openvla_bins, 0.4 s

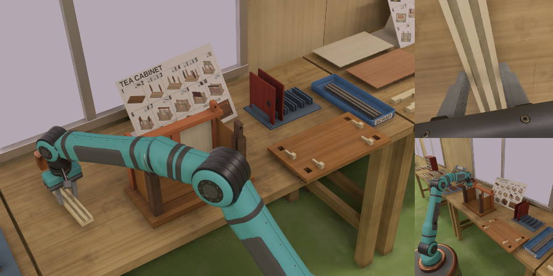R -443 187 1784, 0 76 65, -78 40 -47, 39. Base. Camera 2042, -5 -80 -59

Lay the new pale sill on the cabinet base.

189 140 83 126 88 99 68 128 128 128
